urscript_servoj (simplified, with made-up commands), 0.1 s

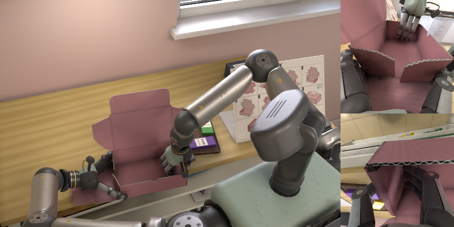R joints 116 0 -114 107 -69 6 117, 475 19 889, 23 -10 -97, 23 97 -5, 41, tips 0 -34 145, 23 20 146, 0 25 146, -23 25 146. L joints 79 58 -104 77 -33 72 125, 534 219 891, -16 -95 -25, -99 17 0, 126, tips 0 95 132, 23 -96 135, 0 -93 137, -23 -86 142. Torso joints 660. Base. Camera -245 496 1920, 64 -39 -67, -49 -87 3
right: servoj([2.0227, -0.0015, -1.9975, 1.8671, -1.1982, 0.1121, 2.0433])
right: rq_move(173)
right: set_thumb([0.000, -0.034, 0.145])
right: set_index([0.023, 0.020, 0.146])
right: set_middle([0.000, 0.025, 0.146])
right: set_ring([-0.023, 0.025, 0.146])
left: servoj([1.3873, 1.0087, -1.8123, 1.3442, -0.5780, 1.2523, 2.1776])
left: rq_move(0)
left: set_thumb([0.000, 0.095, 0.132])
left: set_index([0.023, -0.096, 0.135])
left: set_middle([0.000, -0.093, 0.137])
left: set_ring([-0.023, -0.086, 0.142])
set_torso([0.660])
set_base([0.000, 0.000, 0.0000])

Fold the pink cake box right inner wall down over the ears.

right: servoj([2.0220, -0.0025, -1.9988, 1.8672, -1.1978, 0.1103, 2.0429])
right: rq_move(180)
right: set_thumb([0.000, -0.033, 0.144])
right: set_index([0.023, 0.021, 0.146])
right: set_middle([0.000, 0.024, 0.146])
right: set_ring([-0.023, 0.024, 0.146])
left: servoj([1.3872, 1.0082, -1.8125, 1.3424, -0.5784, 1.2530, 2.1782])
left: set_thumb([0.000, 0.094, 0.133])
left: set_index([0.023, -0.096, 0.136])
left: set_middle([0.000, -0.092, 0.137])
left: set_ring([-0.023, -0.083, 0.144])
set_base([0.000, 0.000, 0.0002])
